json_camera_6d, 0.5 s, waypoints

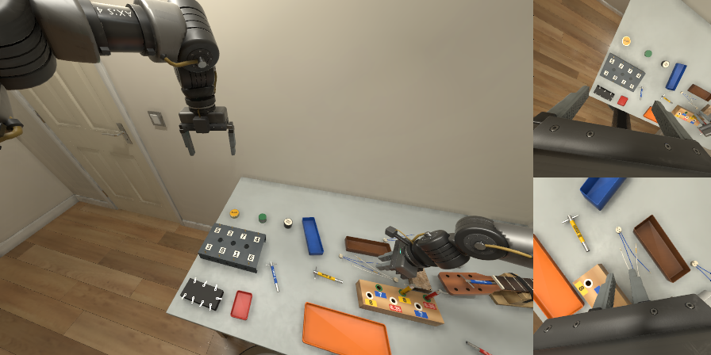R 403 299 622, -22 55 80, 59 -58 56, 25. L -159 -80 523, 0 76 65, 100 -1 2, 110. Base. Camera 758, 0 -76 -65
{"right": {"position": [0.403, 0.299, 0.622], "rotation": [-0.778, -0.596, 0.198, 0.588, -0.581, 0.564], "gripper": 0.025}, "left": {"position": [-0.159, -0.080, 0.523], "rotation": [-0.021, -0.652, 0.758, 1.000, -0.013, 0.016], "gripper": 0.110}, "base": [0.000, 0.000, 0.000]}

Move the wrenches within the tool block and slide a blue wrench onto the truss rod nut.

{"right": {"position": [0.206, 0.284, 0.628], "rotation": [-0.523, -0.737, 0.428, 0.828, -0.319, 0.462], "gripper": 0.025}, "left": {"position": [-0.159, -0.080, 0.523], "rotation": [-0.021, -0.652, 0.758, 1.000, -0.014, 0.016], "gripper": 0.110}, "base": [0.000, 0.000, 0.000]}
